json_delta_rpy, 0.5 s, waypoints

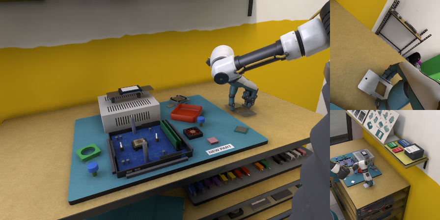R 171 -649 18, 0 0 -100, -81 -59 0, 52, tips 15 12 124, 24 79 125, 7 79 126, -10 42 56, -22 42 51. Base. Camera 233 118 356, 28 -86 -42, -96 -27 -7

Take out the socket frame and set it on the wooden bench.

{"arm": {"position": {"x": 0.1, "y": -0.3, "z": -1.6}, "rotation": {"roll": -0.1, "pitch": 0.0, "yaw": 0.1}, "grip": 0.39, "thumb": {"thumb_x": 0.0, "thumb_y": 5.0, "thumb_z": 0.0}, "index": {"index_x": 0.0, "index_y": -2.0, "index_z": 0.0}, "middle": {"middle_x": 0.0, "middle_y": -3.0, "middle_z": 0.0}, "ring": {"ring_x": 0.0, "ring_y": 1.0, "ring_z": 0.0}, "little": {"little_x": 0.7, "little_y": -0.8, "little_z": 0.6}}, "base": {"forward": -0.1, "left": 0.0, "turn_left": 0.0}}
